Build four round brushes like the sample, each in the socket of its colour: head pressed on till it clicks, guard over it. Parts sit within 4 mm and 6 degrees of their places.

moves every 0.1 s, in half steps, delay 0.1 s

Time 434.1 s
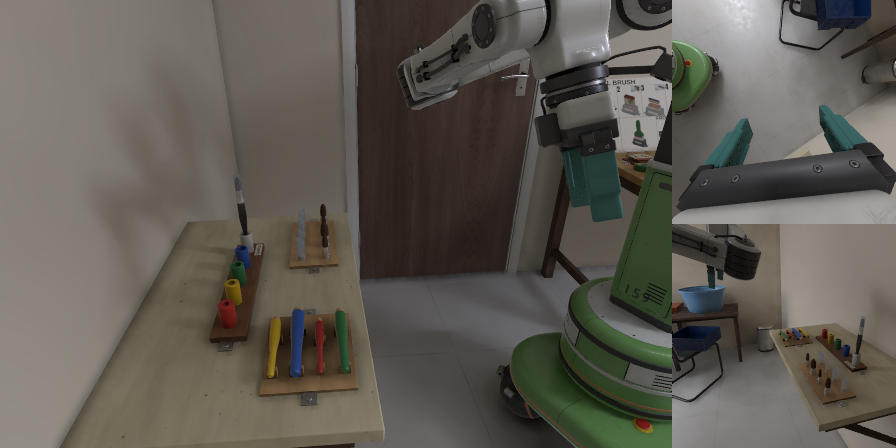C527 R578557364520592467471473408094e544532457

hold
R500504500
R500514500e500514500
R500526500e500528500
R502538500e500540500
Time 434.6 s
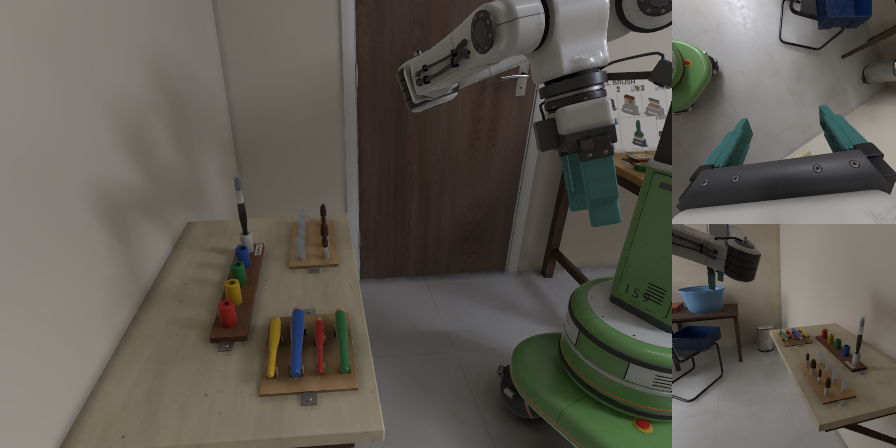C527 R578560364520592467471473408094e545533457

R502548500e502546502
R500548500e500544502
R498544500e500542502
R500540502e500540500
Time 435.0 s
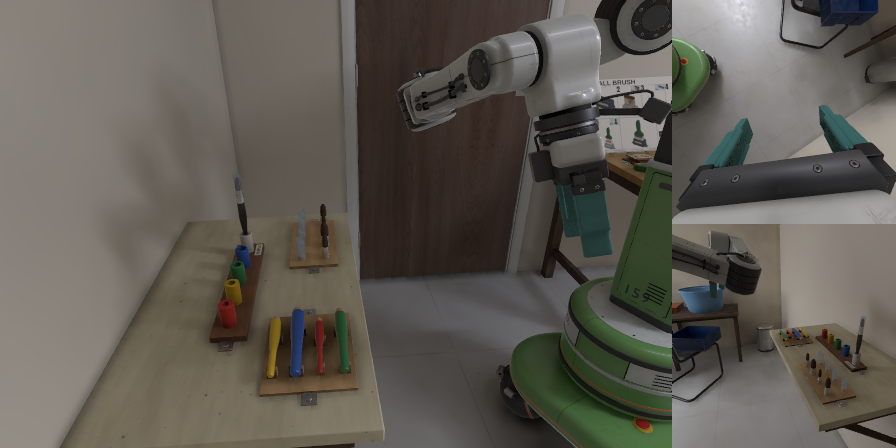C527 R578570363520592467471473408094e545542457

R502540500e500540500
R500538500e500540500
R500538500e500540500
R500538500e500540500
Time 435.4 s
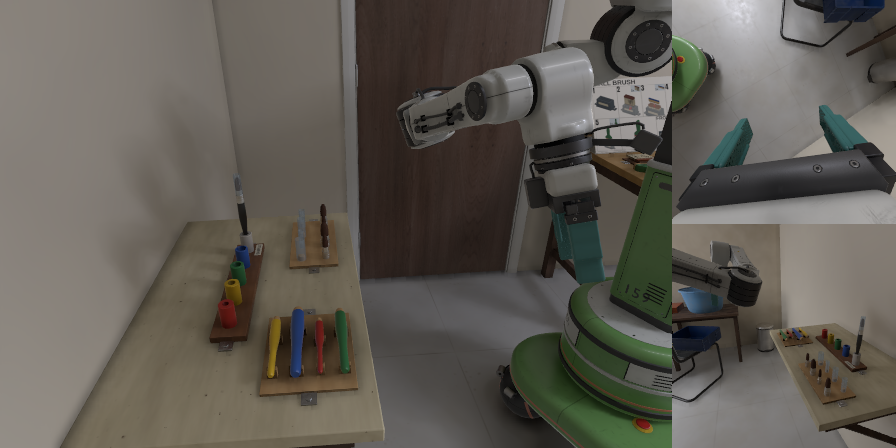C527 R578579364520592467471473408094e545551457

R500538500e500538500
R500536500e500538500
R500536500e500536500
R500532500e498534500
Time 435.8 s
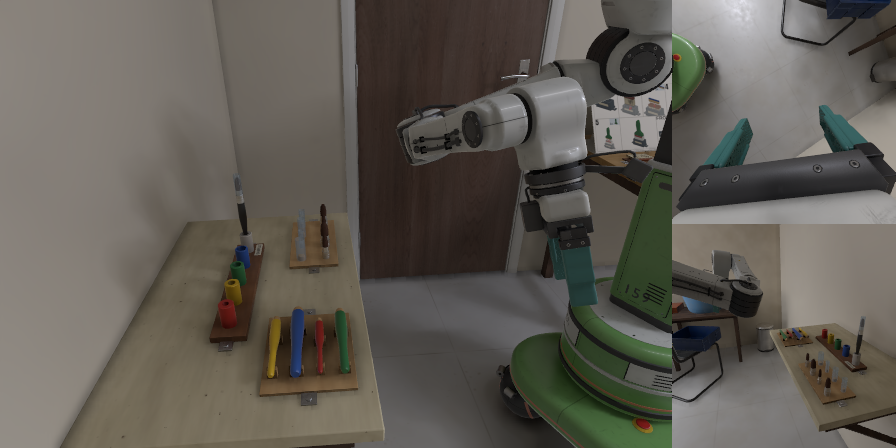C527 R578587363520592467471473408094e545560457

R500524500e495530497
hold
R502502502
hold
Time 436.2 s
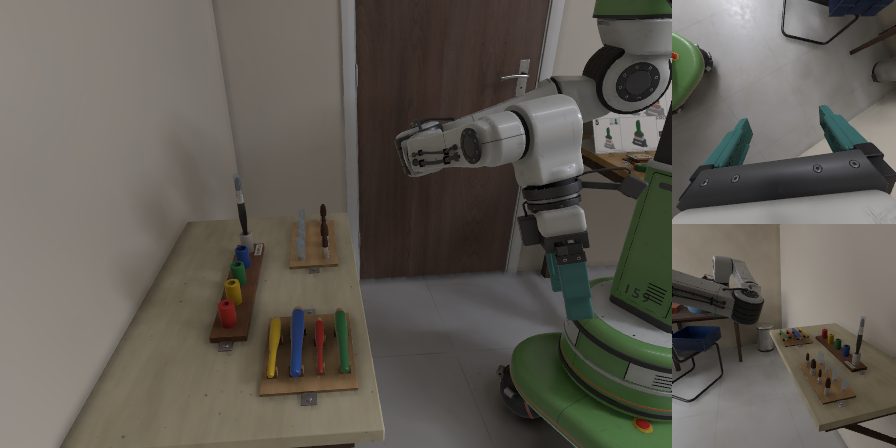C527 R578591363520592467471473408094e544565457

hold
hold
R477500509500502498460
R449502518500506498460
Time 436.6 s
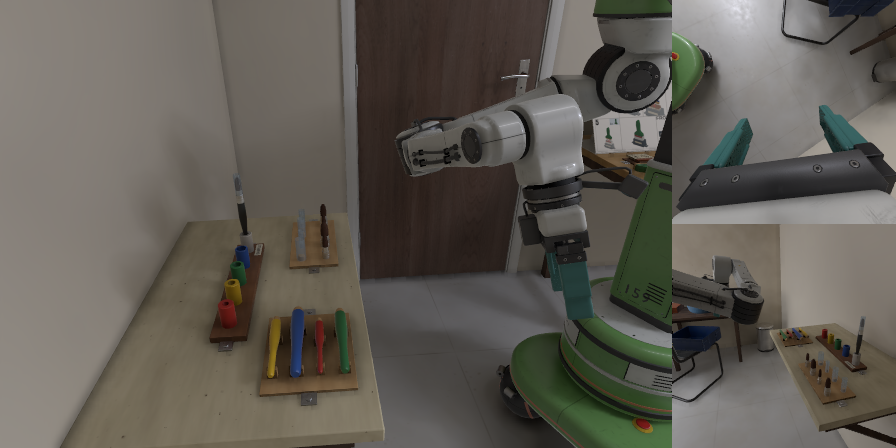C527 R578591364520592467471473408094e544565457

R424504528499516494460
R409506533498524490500
R406506536495530487460
R409506533495534487460
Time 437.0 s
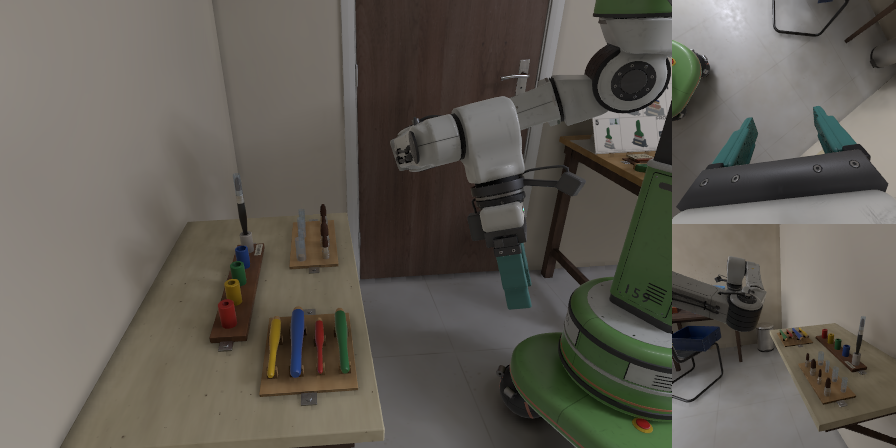C527 R563592369520591464460474412079e547567467

R411506533495534487461e521522538
R411506533495534487500
R411506533495536487500
R413506530497536486500
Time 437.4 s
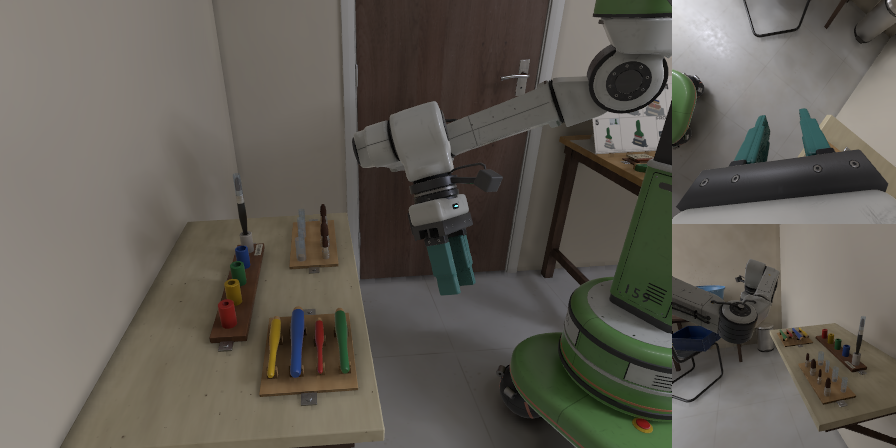C527 R541593377519587454434477428039e551571477

R413508530494534485500
R413508530494534485500
R413508530495534487500
R413508530495534487500
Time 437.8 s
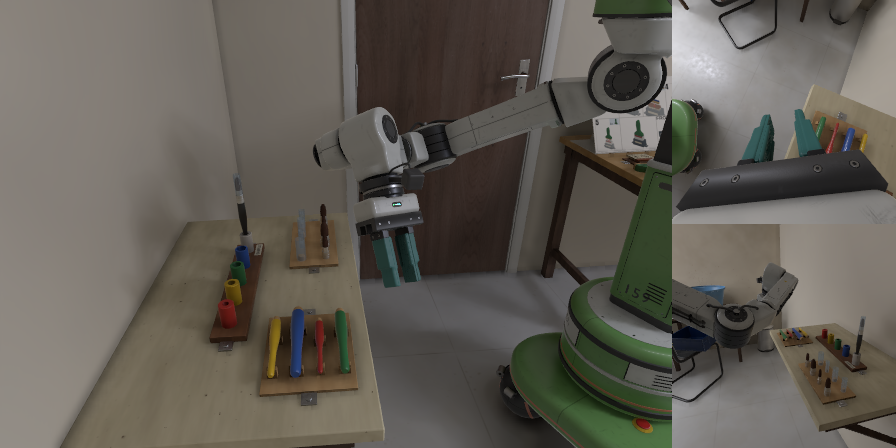C527 R522595384516583447416483448031e553573481

R413510530493534487500
R413510530493534487500
R413512530493534487500
R413514530495534487500
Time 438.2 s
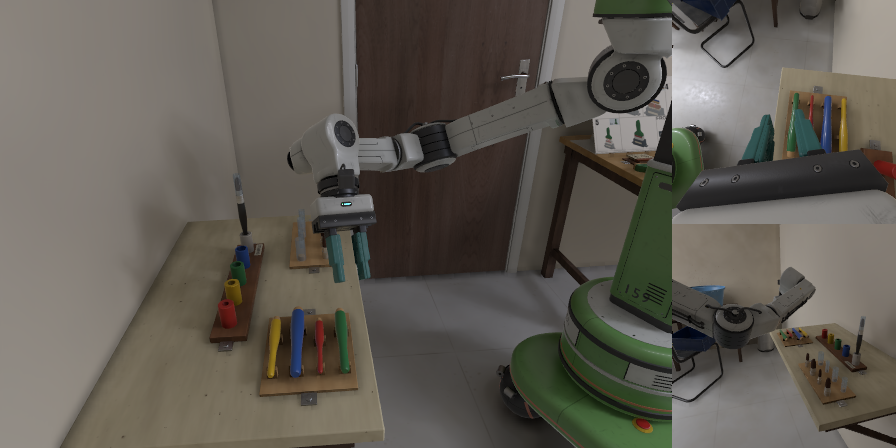C527 R503597390510579439404491472031e554573482

R407520532495530487500
R407526532493526489500
R432534524496518493500
R460534513
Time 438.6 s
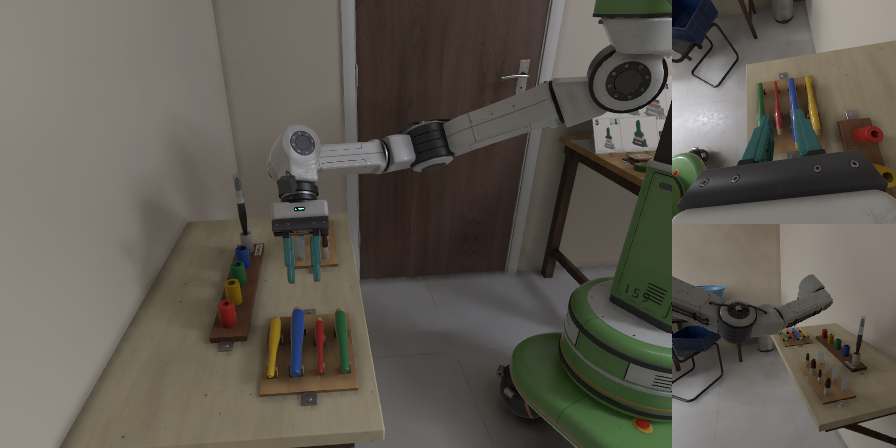C527 R484602397505575434400500493031e551571478

R482522504500502500500
R496508501
hold
hold
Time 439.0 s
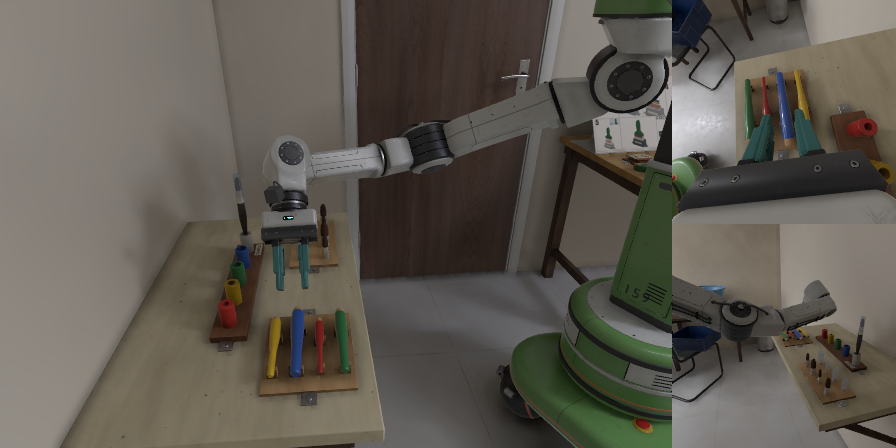C527 R480606398504575434400501495031e550571475

hold
R502540500500502502500
R503576497
R503574497
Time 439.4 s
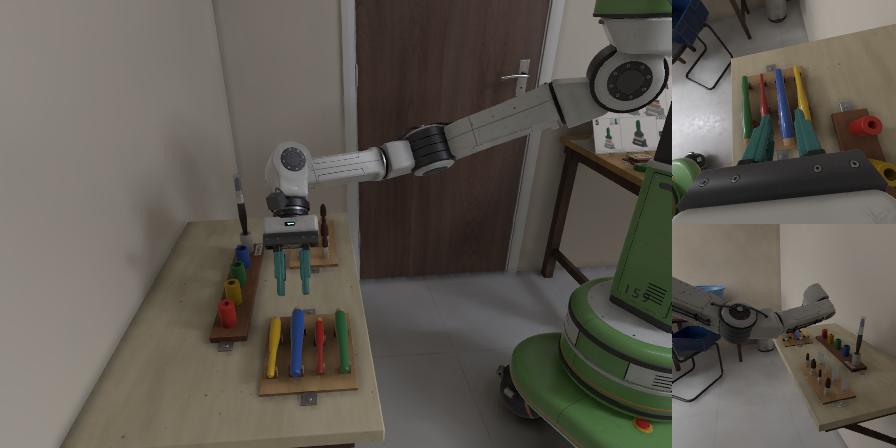C527 R481612398503575434400500496031e551572475

R502546500
R500532502
R500528500500500500469
R500518500
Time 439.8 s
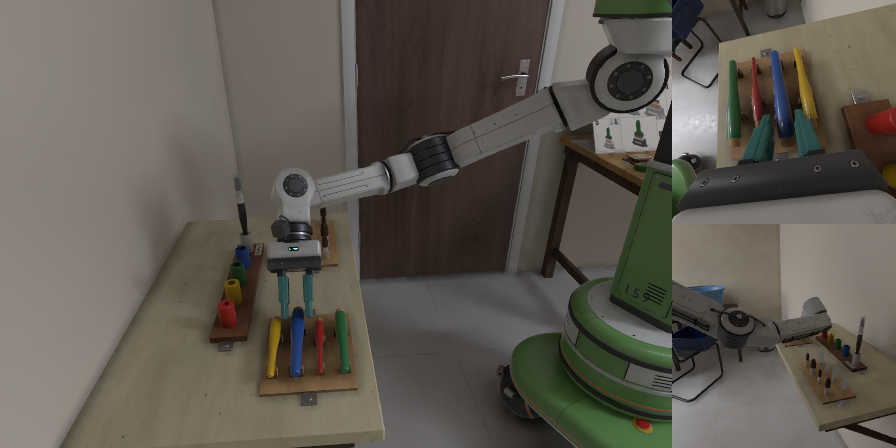C527 R481622398503575434400500495031e553577473

R500506500
R500500500
hold
hold
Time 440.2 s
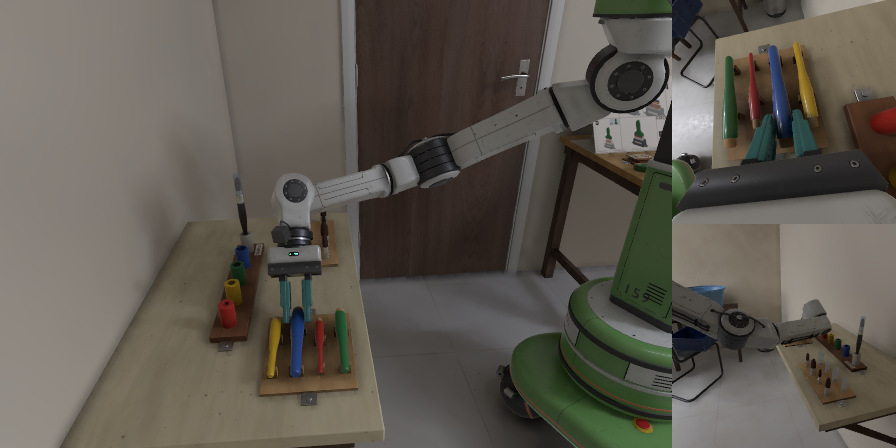C527 R481624398503575434400500496023e553578472

hold
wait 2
R498474502500500502500
R495446507501496506500
R478424530504486516500
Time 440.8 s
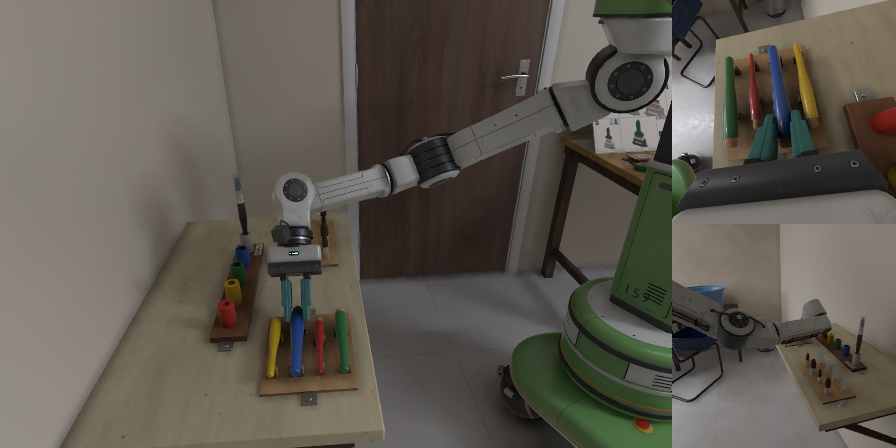C527 R481622398502575434400499496022e553578473

R460418550507476529500
R451422563512470542500
R451436565514468550500
R455446564519472555500
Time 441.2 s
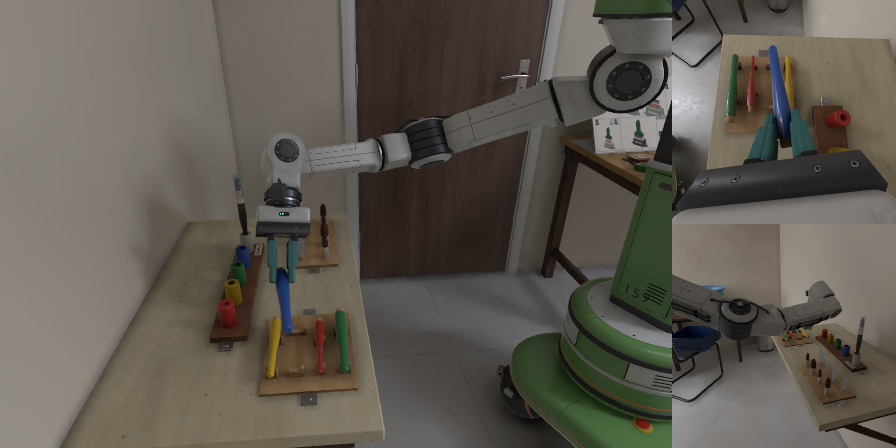C527 R475608405498578437403484483022e550568478

R462450558522476559500e513484548
R470452550527482557500
R475454545533486554500
R480452539540488550500
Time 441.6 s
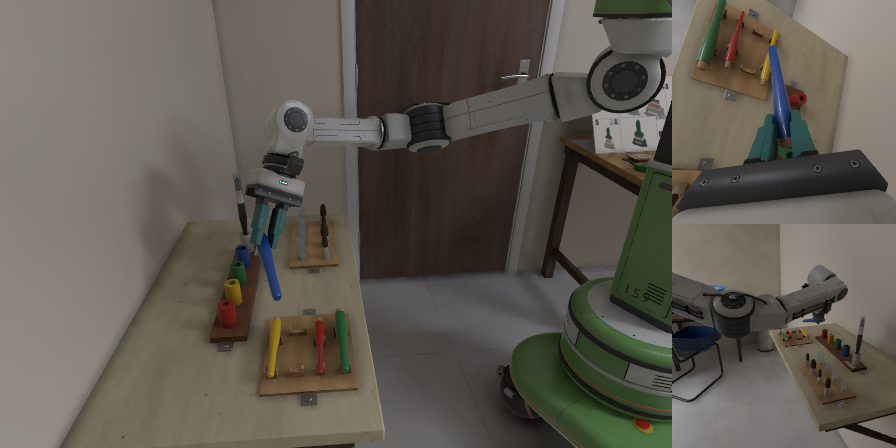C527 R465595420473582449426449457022e552563488

R484454537546488547500
R483456535548486540500
R481460535551484535500
R477462534554482531500
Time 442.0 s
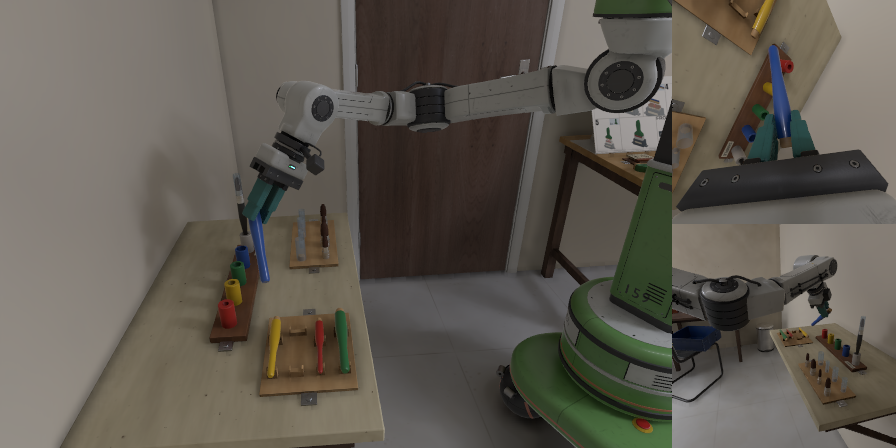C527 R461586428448581472451445433022e554553497

R474466539555478526500e492448502
R471472544554472522500
R468480550554468522500
R464490559550464521500
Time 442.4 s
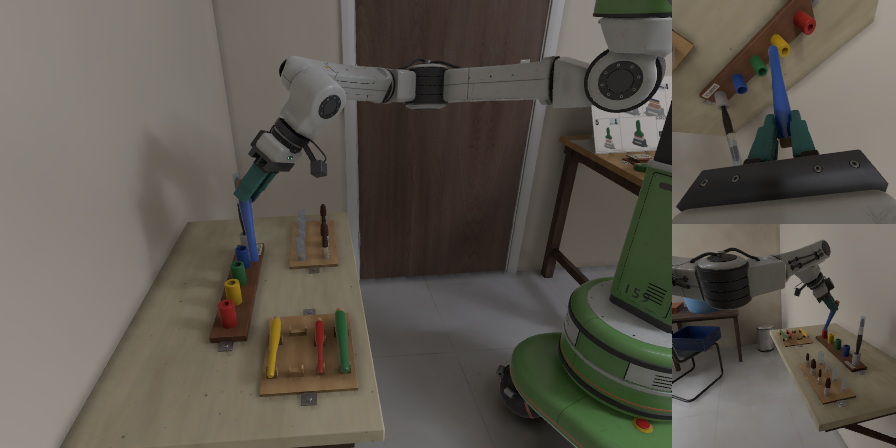C527 R455579436434575494474470408022e552542498

R464502566543464519500
R471518554527476512500
R483528535513488505500
R493522514
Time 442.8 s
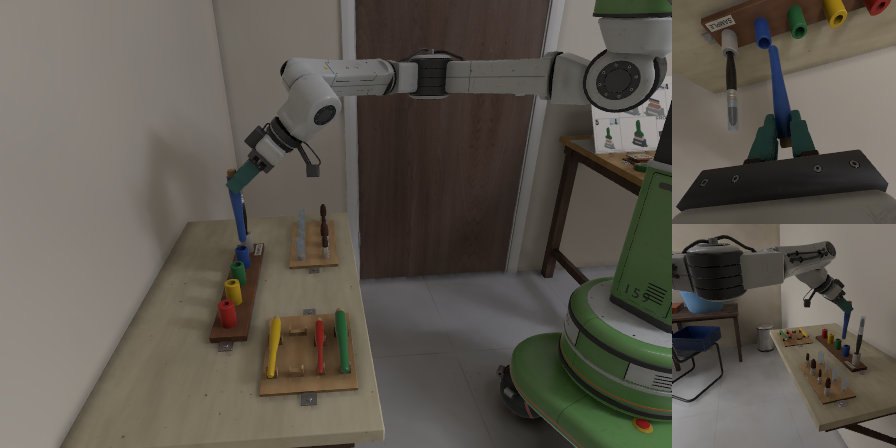C527 R448579449425567499499498400022e555538503

R497506505
hold
R502500500
R502500500500500502500
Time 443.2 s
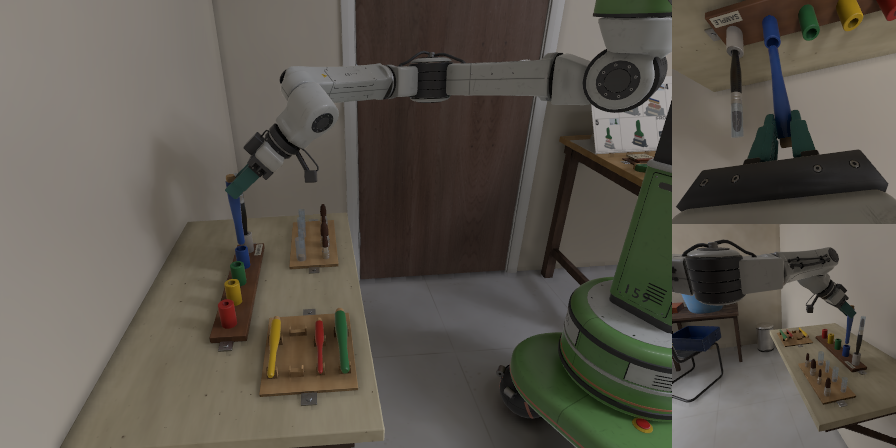C527 R447582451425566499501500400022e555539503

hold
hold
hold
R500508500498500498500
R498518500
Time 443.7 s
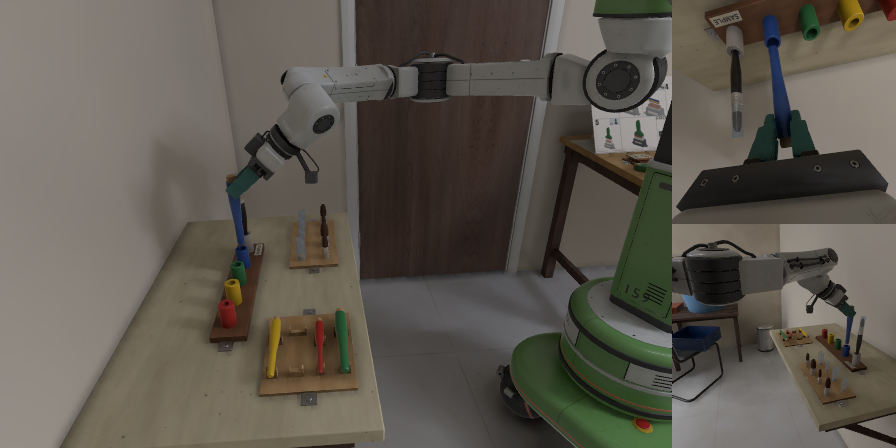C527 R447582451425566499501500400022e556540503

R498536500
R500552500e501534496
R502554500e503538497
R502546500500500500513
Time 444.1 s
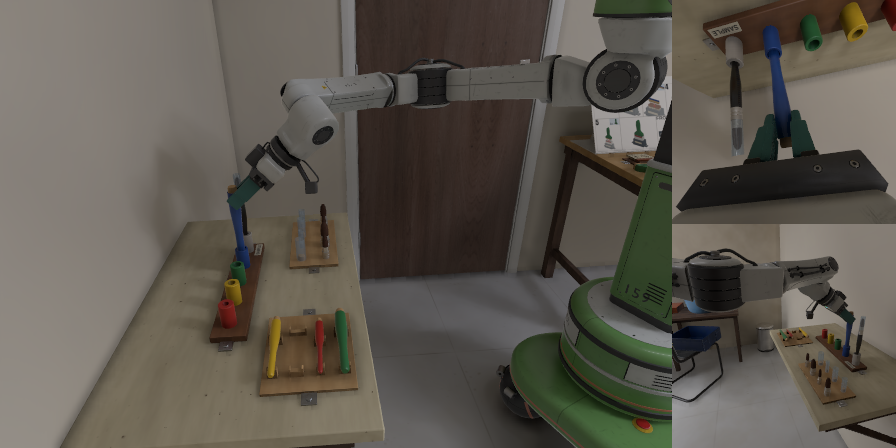C527 R447590451425566499501499400022e556544503

R500528500
R500512500
hold
hold
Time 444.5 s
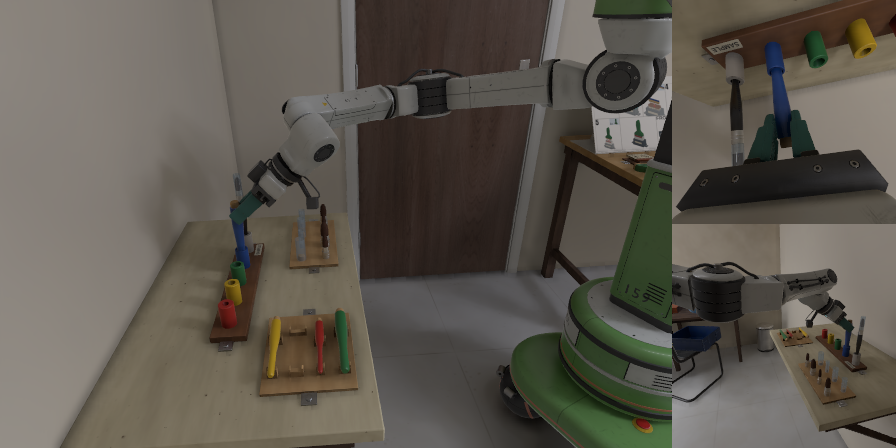C527 R447596451425566498501499400025e556548502

R500500500
hold
hold
hold
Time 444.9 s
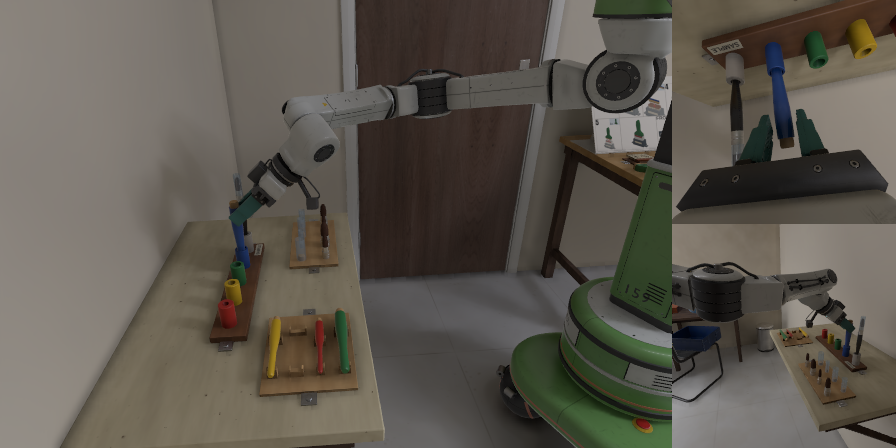C527 R447596451425566498501499400035e556548502

hold
hold
hold
R520484499498502498500
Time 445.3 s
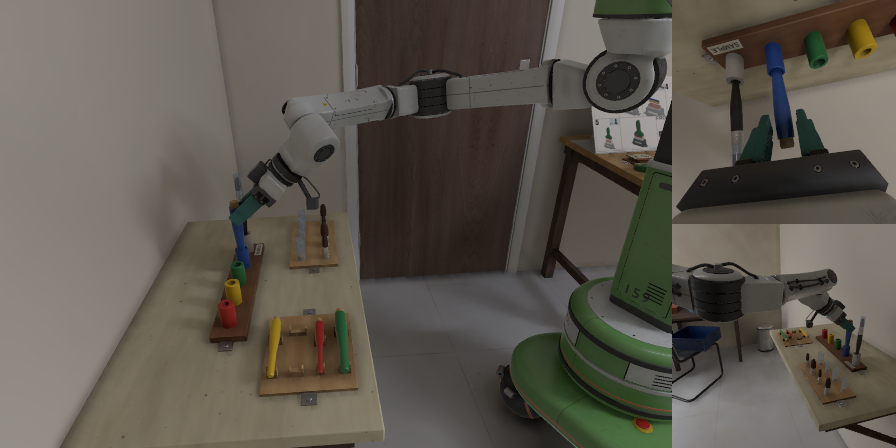C527 R447596451425566498501499400035e556548502

R542470495493506497500
R566466475482516492500
R579478451468528487500
R577490441457534481500
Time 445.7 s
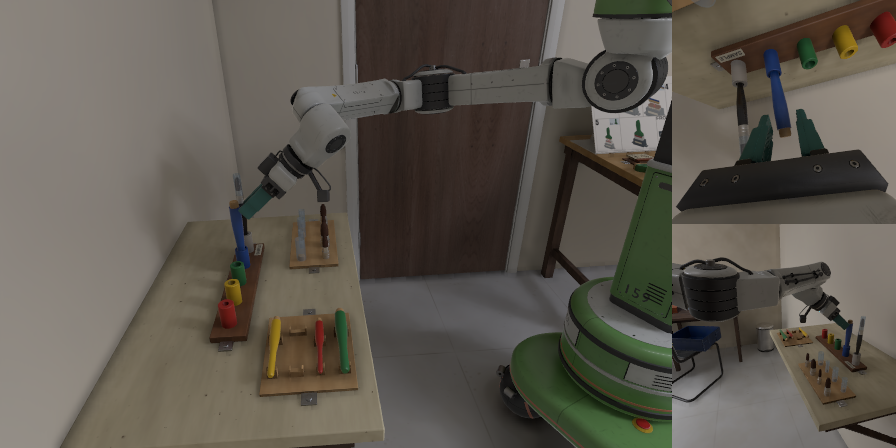C527 R455592448427568498496493400035e558546506

R568504439450534479500
R558510440445532476500e506552490
R550514439445526474500
R543516445444522472500
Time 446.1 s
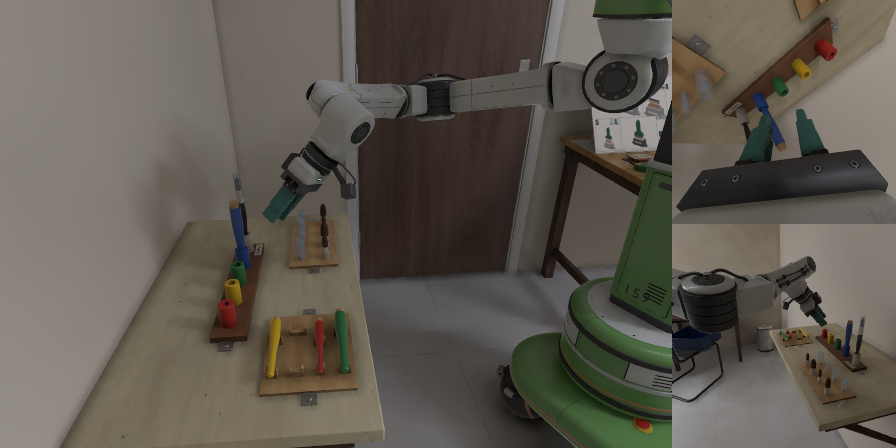C527 R470591436436577490469462413035e560553506

R540514450446518469500
R537512455448514463500
R533514457451512458500
R533516457457510455500
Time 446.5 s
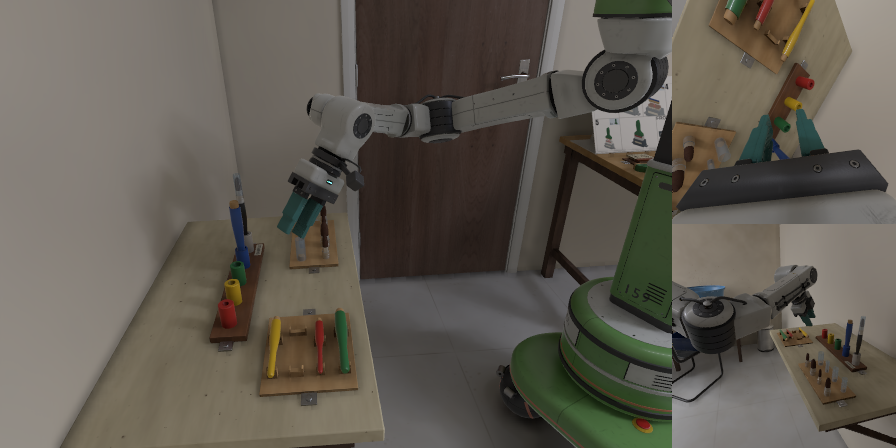C527 R478594426450581469449443436035e562565503

R533516456462512449500
R535516455467514446500
R538520450473516443500
R539524448479522443500e490530457
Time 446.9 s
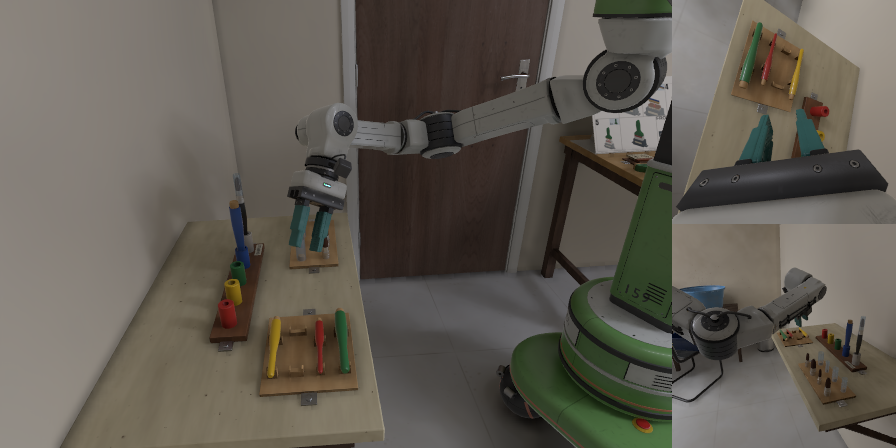C527 R486598415479581445421453461035e561571497

R542532443483528444500
R547544436486532448500
R547554436488532456500
R534554453493524471500
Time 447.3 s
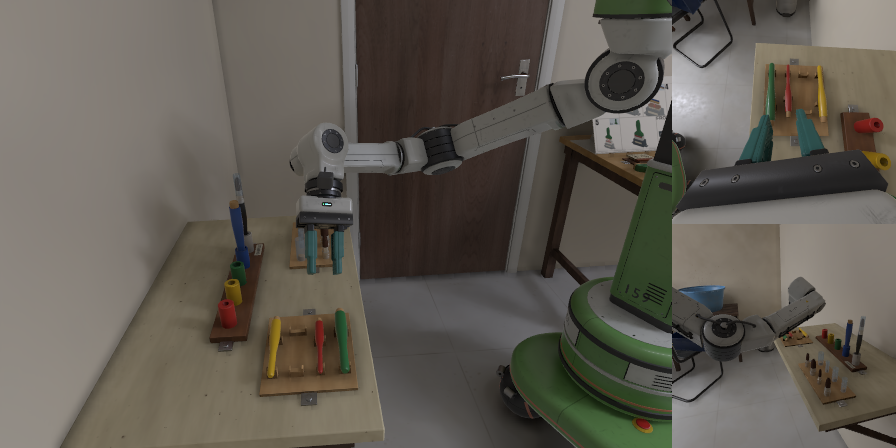C527 R495605403500577436402487484035e560579488

R517546476497512486500
R506528490
hold
R500500502500500500500
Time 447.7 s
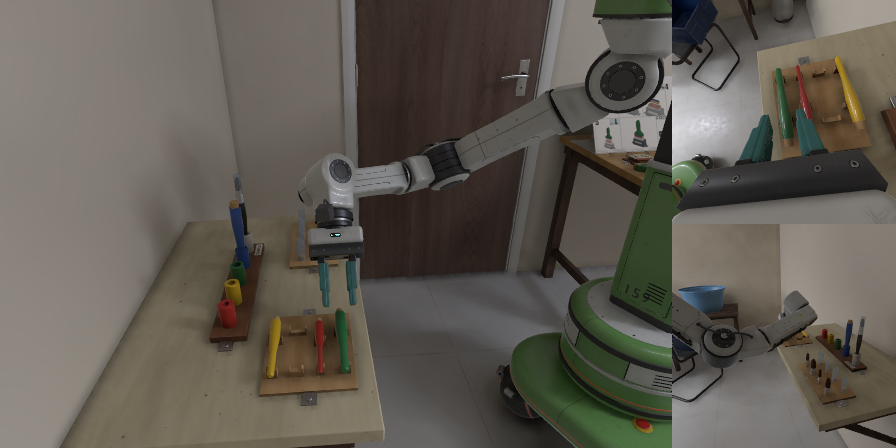C527 R500615396503574433400500496035e563585485

hold
hold
R500498500
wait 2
R500520500
R500540500
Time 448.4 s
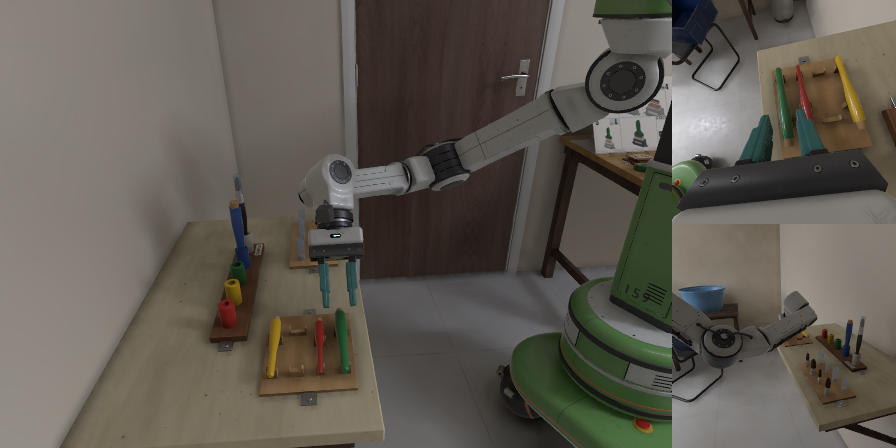C527 R500615396503574433400500496035e563585485

R500542500
R500532500500500500465
R500520500
R500508500
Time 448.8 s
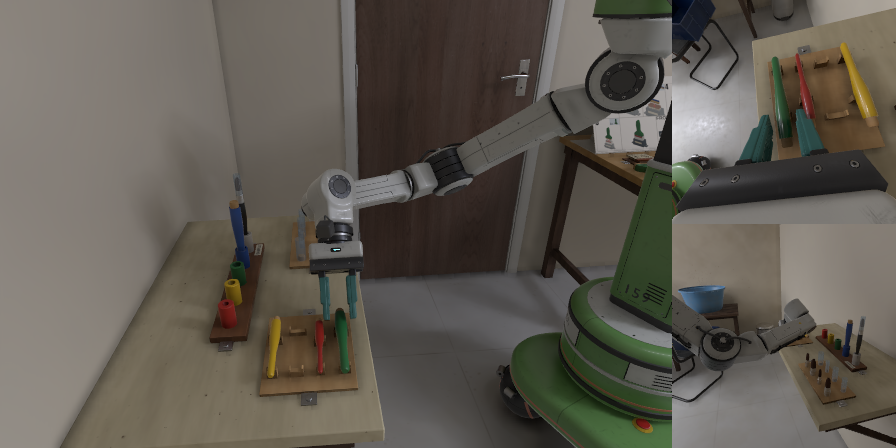C527 R500623396503574433400501495035e564588483

R500502502
hold
hold
R500498500
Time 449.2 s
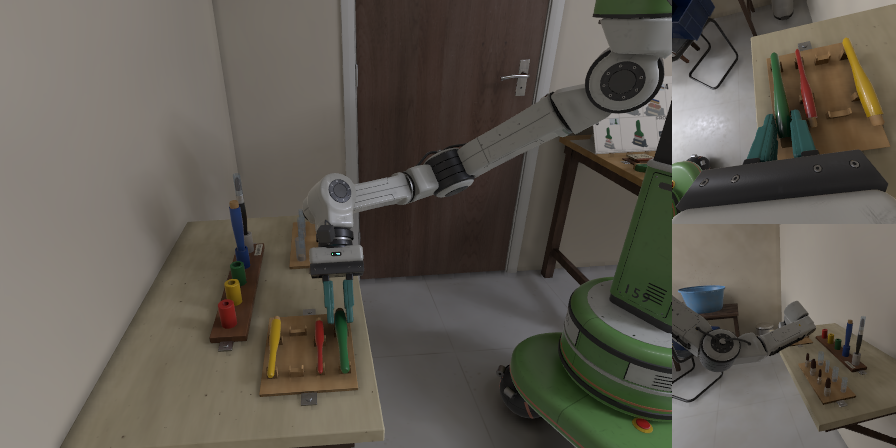C527 R500624396503574433400500495020e565589483

hold
hold
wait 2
R498474500500498502500
R491448506501496506500
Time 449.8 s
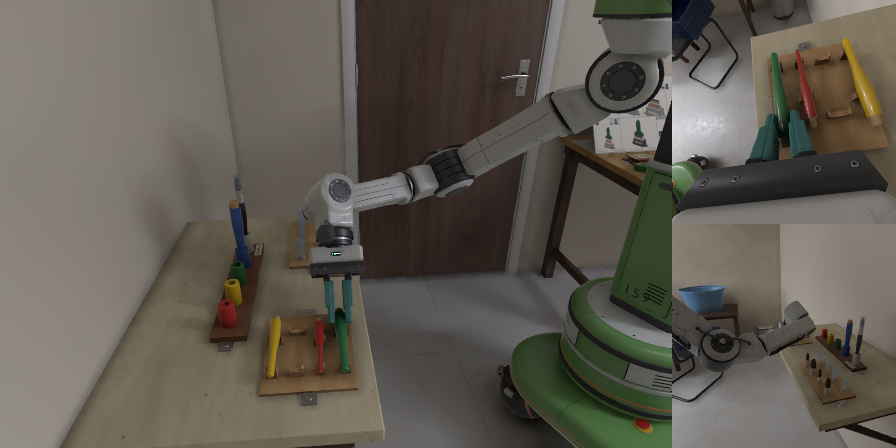C527 R500624396503574433400500495019e565589483

R468430524504486518500
R444424542507474531500
R432430551510466543500
R430444551514466552500
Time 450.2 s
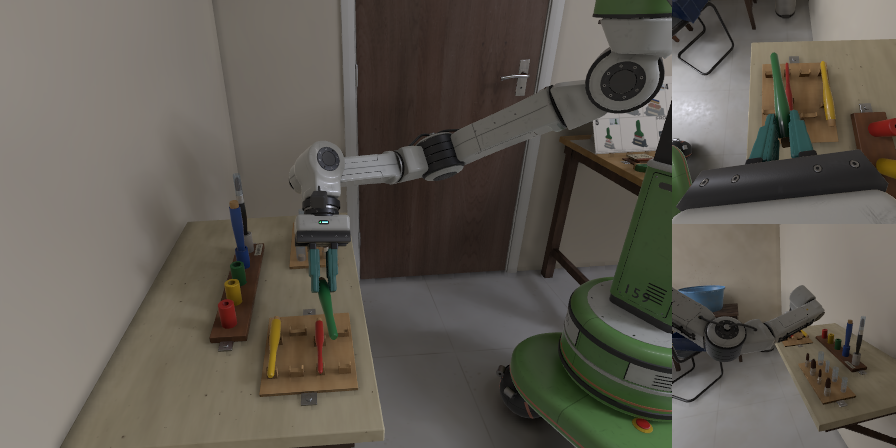C527 R493611401501576435402488485019e559580486

R437452545517472558500
R444454544522476559500
R453456537527480557500
R461456534531484556500
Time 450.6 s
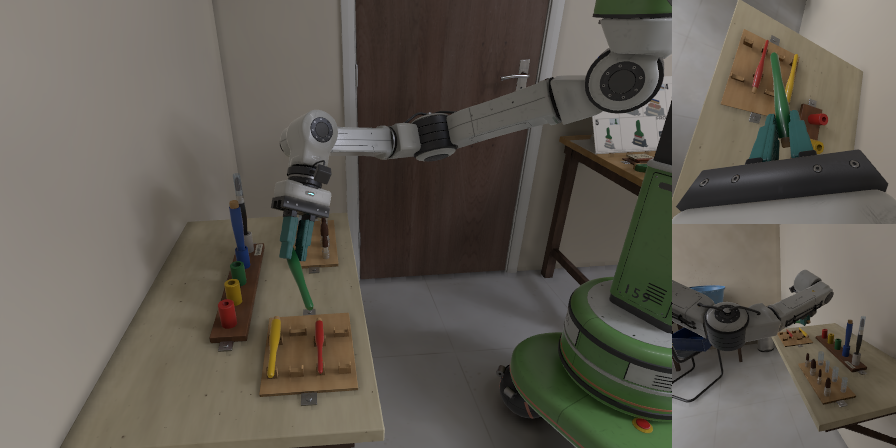C527 R478598412478581446424451458019e556570490

R467456528537486553500e500462527
R469458528542486548500
R468460524547486543500
R466462522550484538500
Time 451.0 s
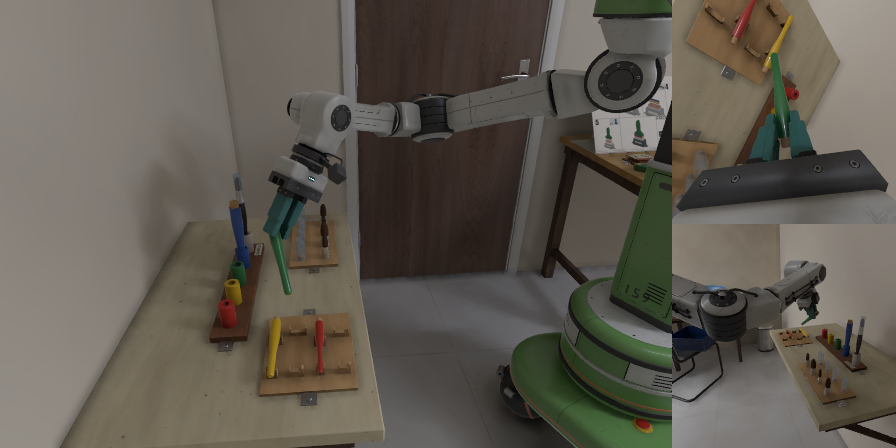C527 R471590418452581465451443434019e556561496

R464464523553482533500
R458466524556478528500
R453470527555472526500
R450478532551468525500
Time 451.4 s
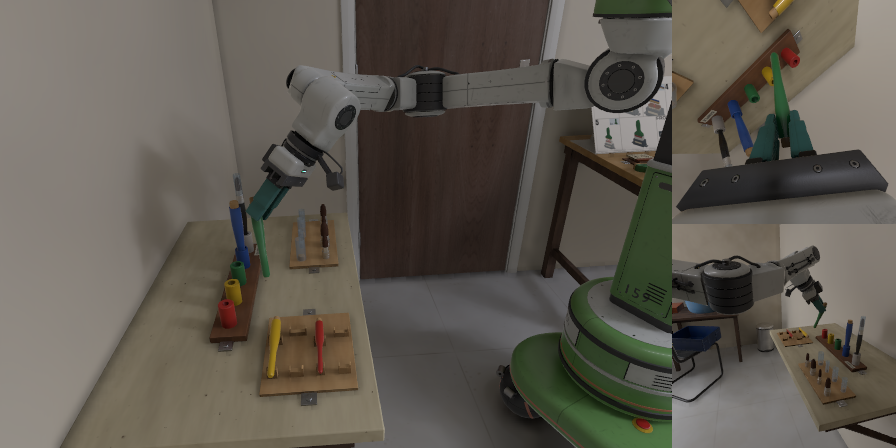C527 R463583423438577486472461412019e551546495

R443488540548464522500e498478500
R440498542543464519500e500490502
R453516537530474514500
R473526525514486507500
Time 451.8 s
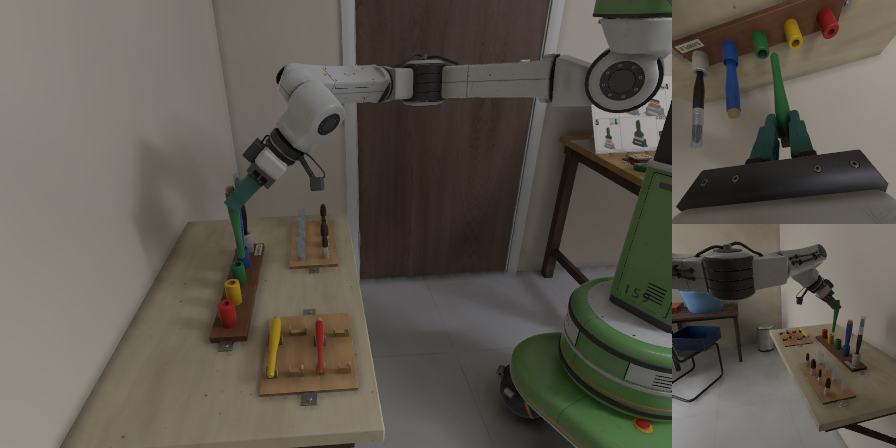C527 R451580431428569495500493400019e550540494

R489522513
hold
hold
hold
hold
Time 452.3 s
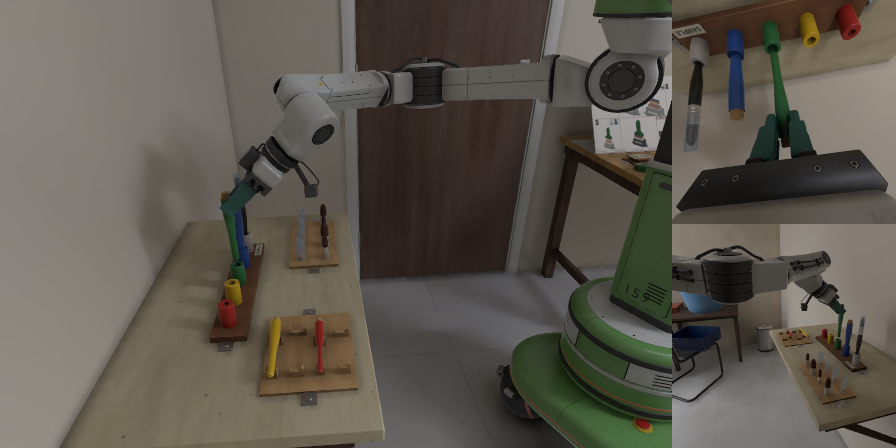C527 R447584434426567495507500400019e550541495

R500508500
R498522502500502500500
R498540502
R500552500
R500554500
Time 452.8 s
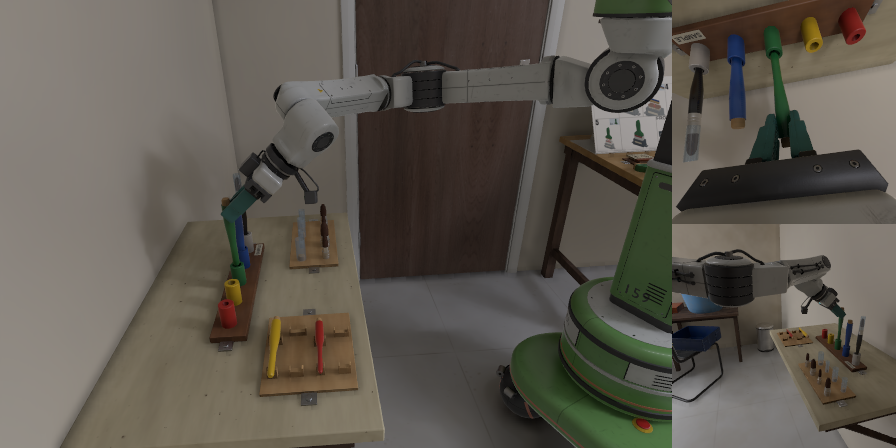C527 R447589435426567496506499400019e550543494

R500546500500500500513
R500528500
R502512500
hold
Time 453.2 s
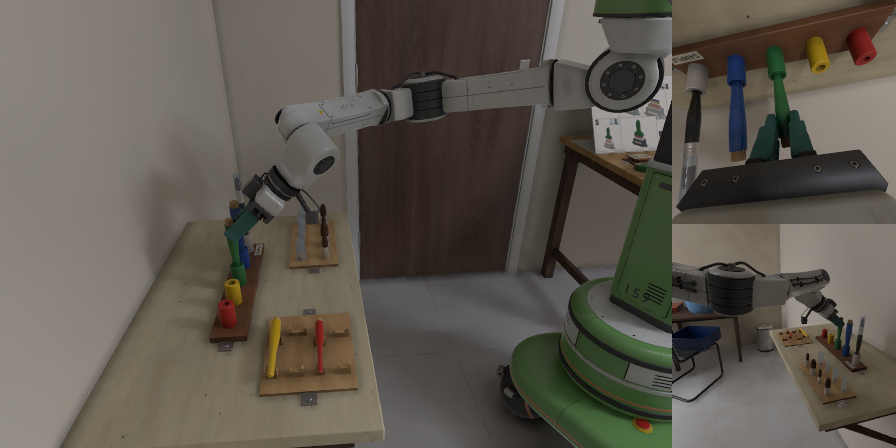C527 R447599435426567496506500400019e551548493

hold
R500500500
hold
hold
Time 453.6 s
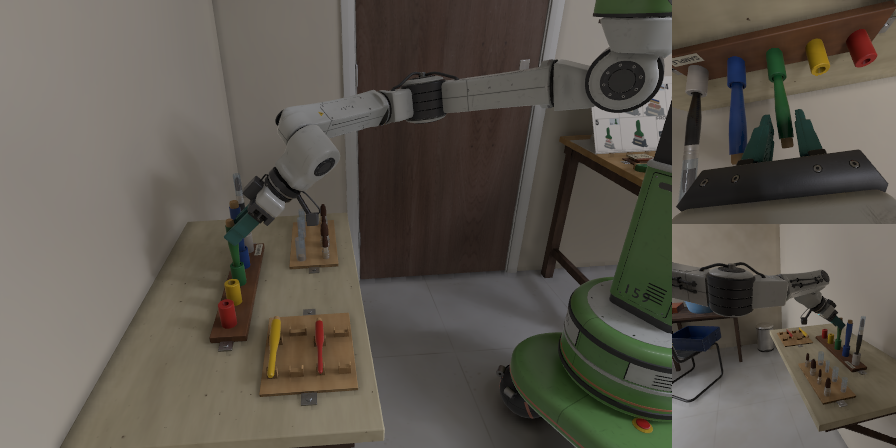C527 R447599435426567496506500400032e551548493

hold
hold
hold
hold
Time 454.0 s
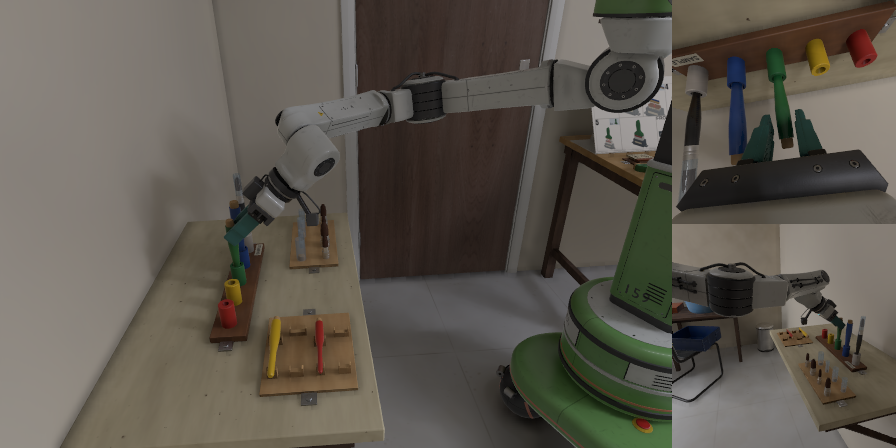C527 R447599434426567496506499400032e551548493

hold
hold
hold
hold
